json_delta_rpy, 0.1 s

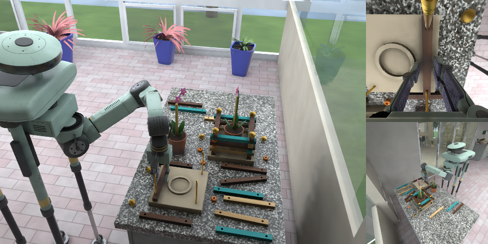R 634 -104 64, 0 0 -100, -100 1 0, 29. Base. Camera 873 -951 967, -14 79 -59, 98 18 0

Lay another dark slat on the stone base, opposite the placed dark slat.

{"arm": {"position": {"x": -1.1, "y": 1.7, "z": 13.3}}}
